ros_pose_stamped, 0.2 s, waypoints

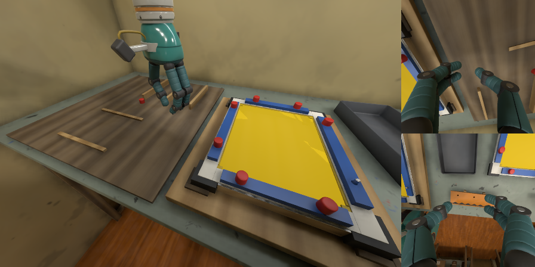R 334 -428 204, 0 0 -100, 1 -100 0, 60, tips 0 -39 145, 12 38 146, -12 38 146. L 456 143 91, 0 -1 -100, 48 88 -1, 25, tips 0 22 146, 12 -20 147, -12 -20 146. Base. Head 12 41. Camera 191 17 246, 74 15 -66, 20 -98 0
right_pose: {position: {x: 0.3345, y: -0.4278, z: 0.2042}, orientation: {x: 1.000, y: 0.003, z: 0.000, w: 0.001}}
right_gripper: {position: 0.0596}
right_thumb: {thumb_x: 0.0000, thumb_y: -0.0386, thumb_z: 0.1452}
right_index: {index_x: 0.0115, index_y: 0.0380, index_z: 0.1465}
right_middle: {middle_x: -0.0115, middle_y: 0.0381, middle_z: 0.1464}
left_pose: {position: {x: 0.4558, y: 0.1435, z: 0.0913}, orientation: {x: -0.246, y: -0.969, z: 0.004, w: 0.001}}
left_gripper: {position: 0.0247}
left_thumb: {thumb_x: 0.0000, thumb_y: 0.0217, thumb_z: 0.1459}
left_index: {index_x: 0.0115, index_y: -0.0200, index_z: 0.1466}
left_middle: {middle_x: -0.0115, middle_y: -0.0203, middle_z: 0.1464}
base: {forward: 0.0000, left: 0.0000, turn_left: 0.000}
head: {pan: 0.201, tilt: 0.722}

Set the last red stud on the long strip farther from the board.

right_pose: {position: {x: 0.3344, y: -0.4279, z: 0.2032}, orientation: {x: 1.000, y: 0.003, z: -0.001, w: 0.001}}
right_gripper: {position: 0.0599}
right_thumb: {thumb_x: 0.0000, thumb_y: -0.0389, thumb_z: 0.1452}
right_index: {index_x: 0.0115, index_y: 0.0379, index_z: 0.1468}
right_middle: {middle_x: -0.0115, middle_y: 0.0380, middle_z: 0.1467}
left_pose: {position: {x: 0.4946, y: 0.1972, z: 0.0904}, orientation: {x: -0.134, y: -0.991, z: 0.004, w: 0.001}}
left_gripper: {position: 0.0245}
left_thumb: {thumb_x: 0.0000, thumb_y: 0.0219, thumb_z: 0.1461}
left_index: {index_x: 0.0115, index_y: -0.0201, index_z: 0.1465}
left_middle: {middle_x: -0.0115, middle_y: -0.0209, middle_z: 0.1463}
base: {forward: 0.0000, left: 0.0001, turn_left: 0.000}
head: {pan: 0.201, tilt: 0.721}
